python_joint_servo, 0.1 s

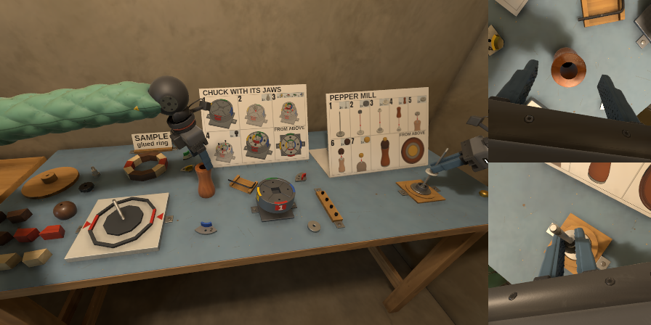R joints 56 71 -48 100 -74 72 137, 777 -462 957, 26 56 -79, 91 -42 0, 15. L joints 96 66 -88 130 -90 80 -155, 624 250 993, 20 -17 -96, -64 -77 0, 78. Torso joints 579. Base. Head 12 36. Camera 146 17 1354, 79 17 -59, 21 -98 0
right.servo_j([0.980, 1.239, -0.839, 1.744, -1.287, 1.257, 2.396])
right.gripper.move(0.015)
left.servo_j([1.676, 1.146, -1.536, 2.266, -1.568, 1.397, -2.710])
left.gripper.move(0.078)
torso.move(0.579)
base.move(0.000, 0.000, 0.000)
head.move(0.207, 0.623)

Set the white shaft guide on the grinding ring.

right.servo_j([0.939, 1.240, -0.850, 1.742, -1.296, 1.213, 2.371])
right.gripper.move(0.000)
